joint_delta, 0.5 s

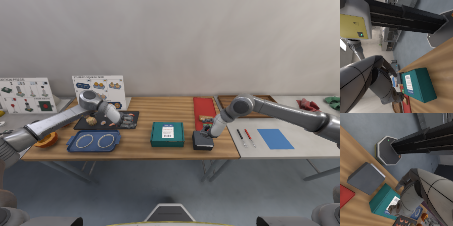R joints 46 70 -55 113 -85 62 42, 510 -185 1121, 62 42 -66, -78 25 -57, 31, tips 13 18 134, 16 84 135, 7 47 80, -11 43 72. L joints 37 63 -48 88 -49 71 27, 557 216 1122, 41 -62 -67, 83 56 0, 31, tips 13 -18 134, 16 -83 136, 7 -47 80, -11 -44 72. Torso joints 924. Base. Head 0 46. Camera 137 0 1624, 69 0 -72, 0 -100 0

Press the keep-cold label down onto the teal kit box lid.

done
